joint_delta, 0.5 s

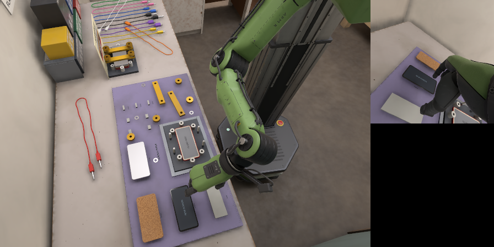R joints 11 39 91 -96 78, 463 -505 92, 1 -3 -100, 11 -99 3, 49, tips 15 3 124, 15 91 125, 7 43 74, -10 40 66. Torso joints 804. Base. Camera 614 -580 728, -50 8 -86, 14 99 1

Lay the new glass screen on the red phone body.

R551497330620464499t500500500i500501500m500500500r500500500 B500500500
